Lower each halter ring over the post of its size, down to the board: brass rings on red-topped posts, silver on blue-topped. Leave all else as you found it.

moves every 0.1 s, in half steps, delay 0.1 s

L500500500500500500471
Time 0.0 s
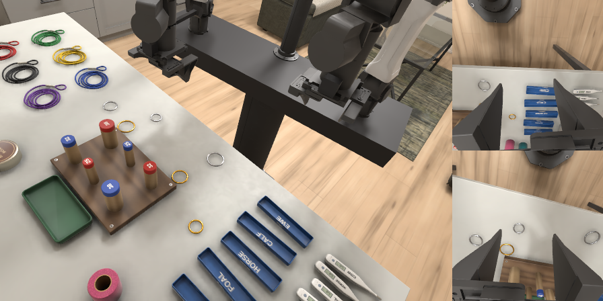C548 R483614408501600499582499443075 L564596364500600498581499442075

L481506484495504503500
L452514460487508509500
L420524434480512514500
L388534410477516519500
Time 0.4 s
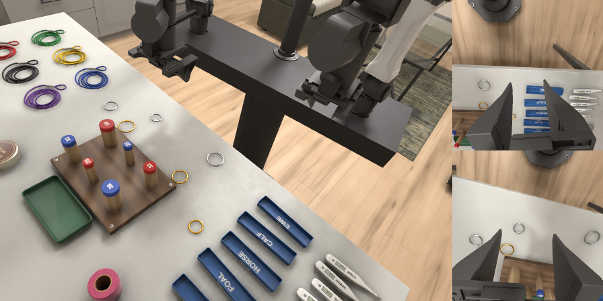C548 R483614408501600499582499443075 L562596362499600497581499441046

L367542398472520522500
L362544394472520522500
L365544394472520522500
L367540398472520522500
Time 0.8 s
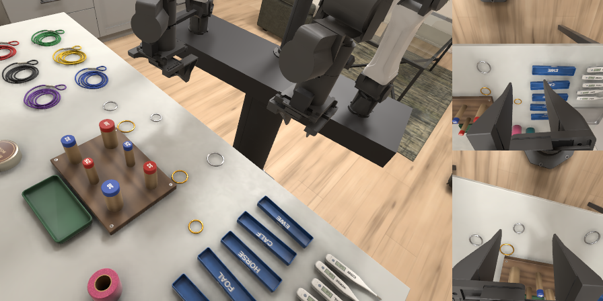C548 R483614408501600499582499443075 L546602350490599488577500436046

L370540398473520521500
L371540403473520521500
L369542406476520522500
L366544413478522525500
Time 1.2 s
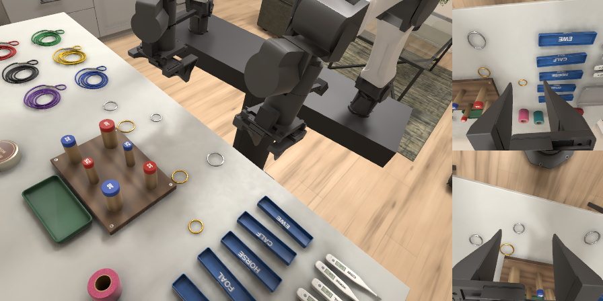C548 R483614408501600499582499443075 L530607338480596480572501431046

L365550416478522525500
L367554415478524528500
L368564416478524528500
L372576419475522527500
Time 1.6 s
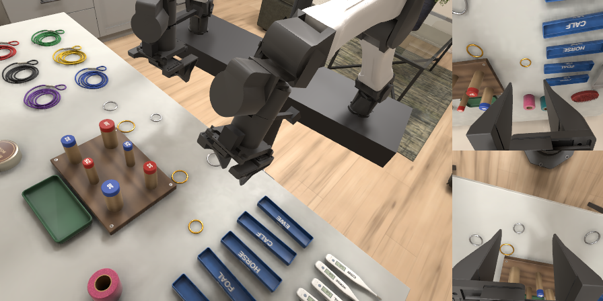C548 R483614408501600499582499443075 L514614326469591473567501426046

L391592435479520522500
L419612457486518515500
L448612478493514507500
L471598493500512503500
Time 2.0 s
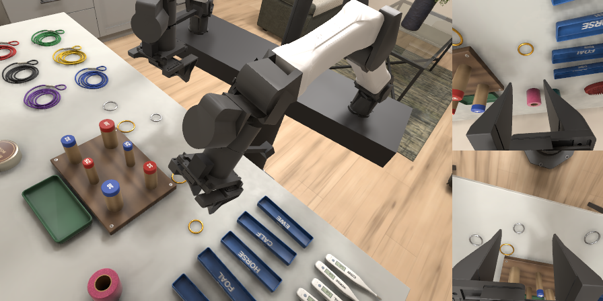C548 R483614408501600499582499443075 L503627319461587469563500422046

L484574501502508499500
L492554506
hold
hold
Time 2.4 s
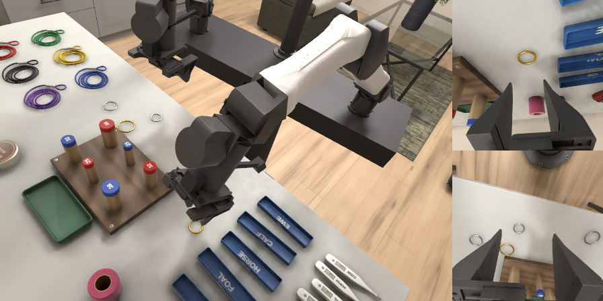C548 R483614408501600499582499443075 L502632318461587469562500421046

hold
L492528496495500503500
L490530485493494507500
L496560488493492505500
L505582494496492501500
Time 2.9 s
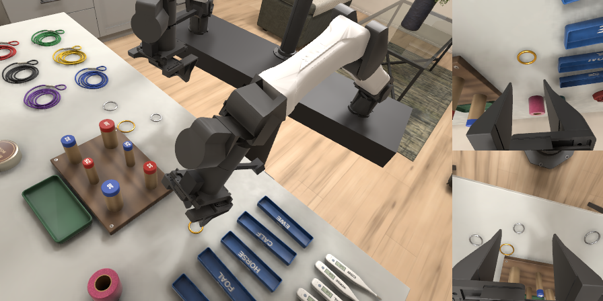C548 R483614408501600499582499443075 L501634318460586468562500421046

L505584497497492500500
L507584500
L506574501500494497500
L507566503
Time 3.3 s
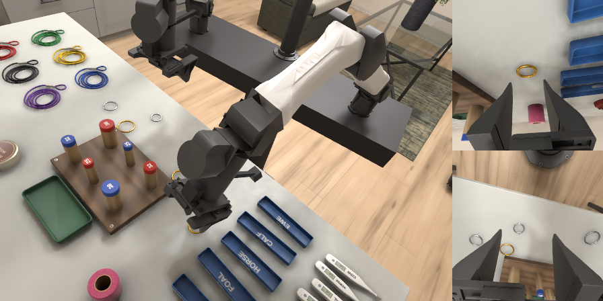C548 R483614408501600499582499443075 L502641317460585467563500422046

L508556504502496496500
L508550504
L511550505
L509550506502496496480
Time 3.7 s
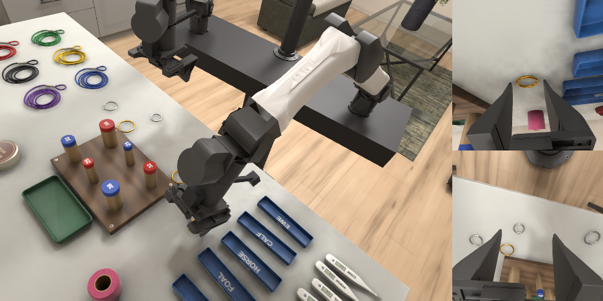C548 R483614408501600499582499443075 L502644318460586467563499423046

hold
hold
hold
hold
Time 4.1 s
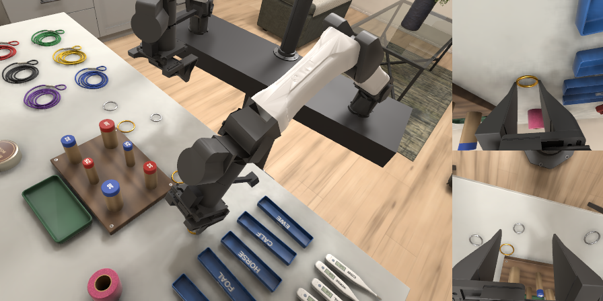C548 R483614408501600499582499443075 L501644317459585466563500423032

hold
L510502510502498496490
L503460515500502500500
L495432531496508505500
L486412554494516512500
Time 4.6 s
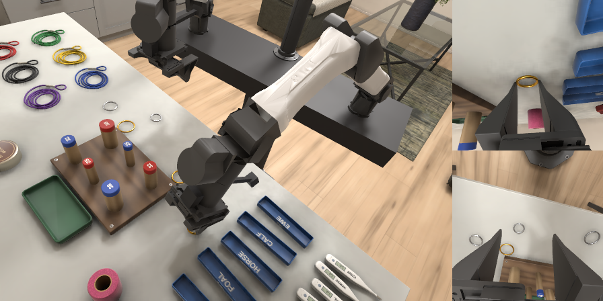C548 R483614408501600499582499443075 L502644317459585466563500422032

L488410584492522513500
L485418601490526514500
L483440602491528516500
L492472593495524511500
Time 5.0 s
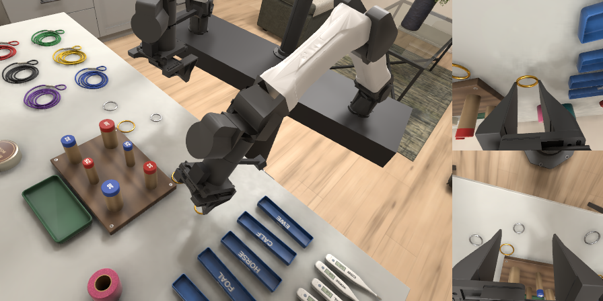C548 R483614407501600499582499443075 L504636330456584469557500418032

L504524573501518502500
L516564550504512495500
L513568530504508495500
L509556516502506496500
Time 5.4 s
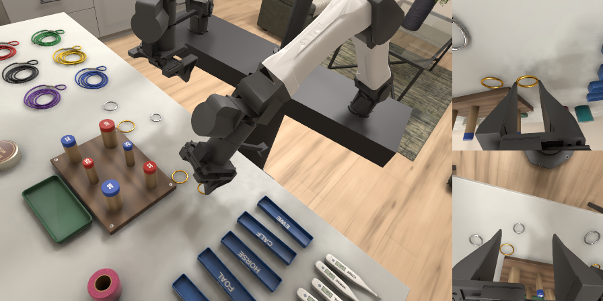C548 R483614408501600499582499443075 L506641340456586473552500415032

L501546509
L500544507
L501542509
L504542509502504496500
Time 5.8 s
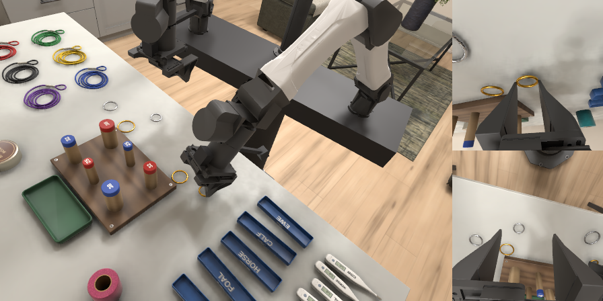C548 R483614408501600499582499443075 L506643340456586473552500414032

hold
hold
L505532511
hold
L505532511502504496516
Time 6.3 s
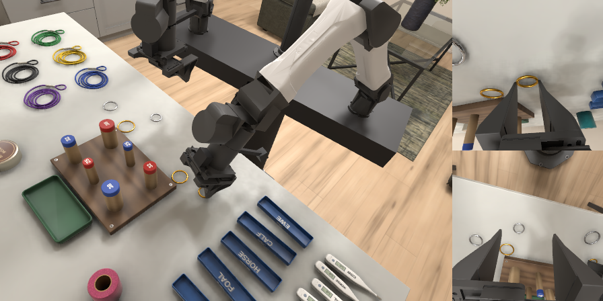C548 R483614408501600499582499443075 L506644340456585473552500414032

hold
hold
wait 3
R469504459469482515471 L509484509502502496500
R441508419440466530500 L510438508502500496500
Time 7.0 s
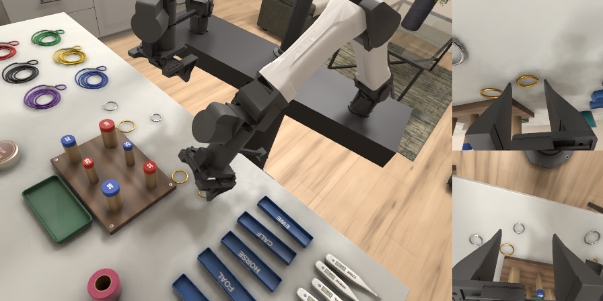C548 R483614407501600499582499443075 L506644340455585473552500414048

R418520394413448544500 L512394511
R409524383399440551500 L515354511
R418530394398440547500 L507318503501496502500
R434542417414446538500 L504306495497494507500
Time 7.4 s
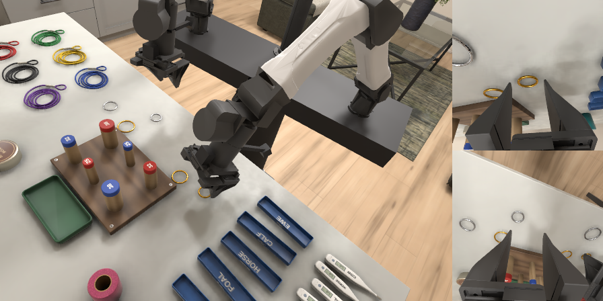C548 R476620402492596474592497460046 L508638341459588475552500415048

R458566454446462523500 L533336499500488503500
R478580486475476510500 L580384513504482492500
R489560495491486504500 L623434529510478483500
R494540495 L653466534514474478500
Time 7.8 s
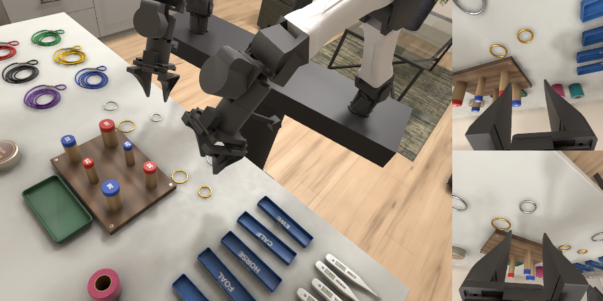C548 R471631399489587453597500476046 L509614340455585472554501416048

R497530495499496498500 L674486539517472476500
L675488541517472476500
L669484543517472479500
L663480545513474481500
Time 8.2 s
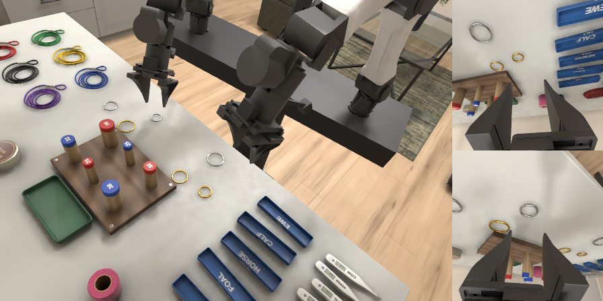C548 R470633398489586451597499477046 L530613345466591474562501422048

L660478544513478481500
L663480545512482479500
L663482545514482478500
L661484546515484480500
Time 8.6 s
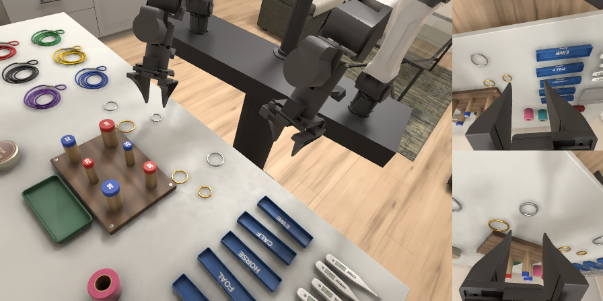C548 R470633397489586450597499477046 L551610350475594476570501429048

L648486548517486483500
L629488549516488489500
L597490542514490492500
L570494534512494496500
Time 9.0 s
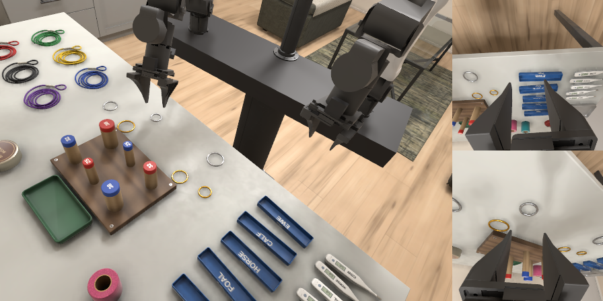C548 R470633397489586450597499477046 L570608354483596479577499436048

L543496526509498499500
hold
hold
hold
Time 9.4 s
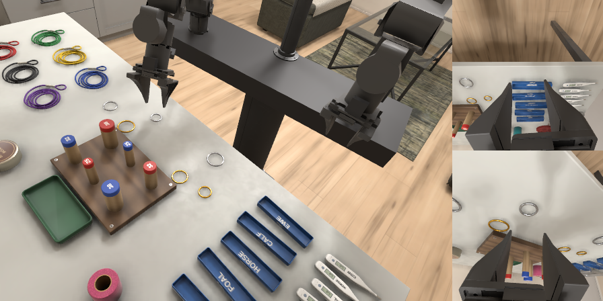C548 R470633397489586450597499478046 L576607356485597481579500438048

R498540501501498502500
R497562495500496503500
R496580498
R498590504
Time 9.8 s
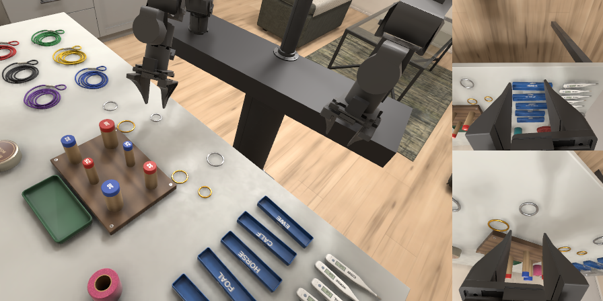C548 R470635396489586450597499478046 L576607356485597482579500438048

R499574508503496500500
R498554504501498502500
R498536501500498500500
R500532503
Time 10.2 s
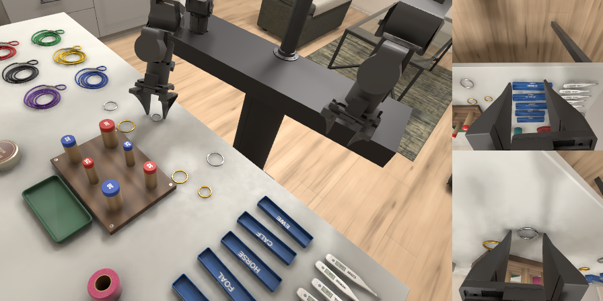C548 R471644398490587452598500479046 L576607356485597482579500438048

R498534504501498502480
hold
hold
hold
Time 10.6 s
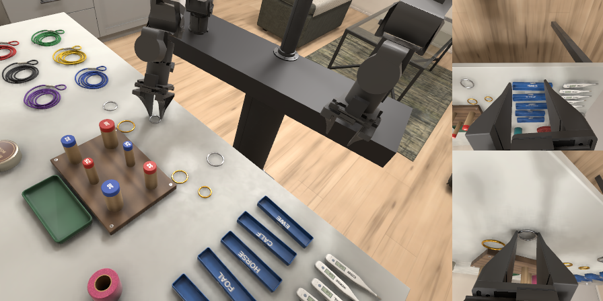C548 R470644397489586450598500479026 L576607356485597482579500438048

R500532514
hold
hold
hold
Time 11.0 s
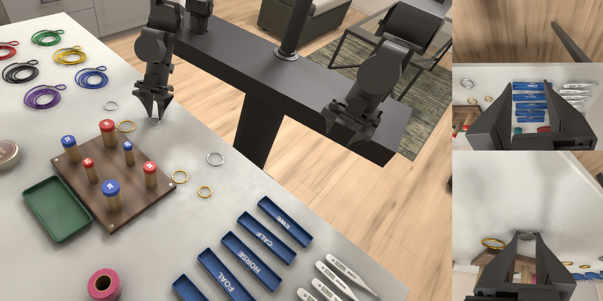C548 R470644396489585449598500479026 L576607356485597482579500438048

hold
R500500500500500500500
hold
hold
hold
R500500500
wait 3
R500500500500500500520
hold
hold
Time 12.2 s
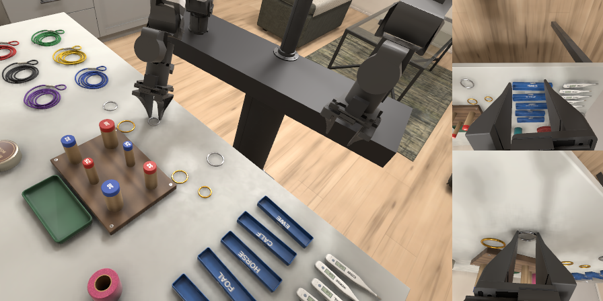C548 R470644396489585449598500479037 L576607356485597482579500438048

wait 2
R501486502504502499500
R502464503503504498500
R501450504
R500436500
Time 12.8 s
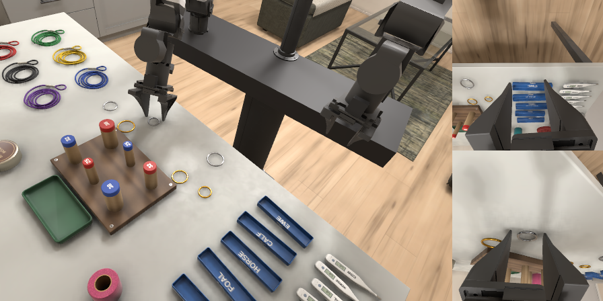C548 R471644396489586450598500479046 L576607356485597482579500438048

R499428491496504498500
R496428481492504499500
R496442481
hold
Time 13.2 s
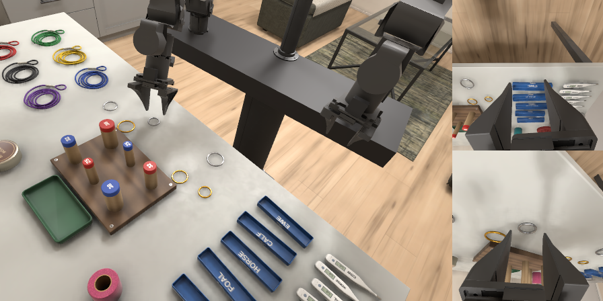C548 R470637396489586450598499478046 L576607356485597482579500438048

hold
hold
hold
hold
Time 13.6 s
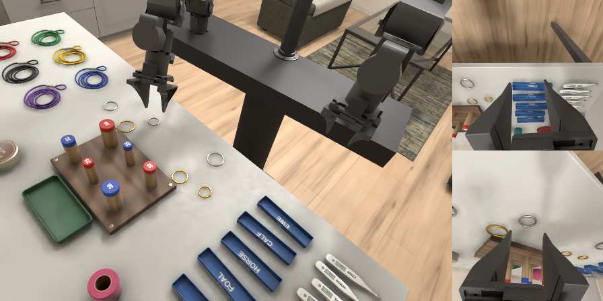C548 R470636397490587451597499478046 L576607356485597482579500438048

R498478487502502499500
R497480485506500498500
R490476465501498502500
R487480450495496503500
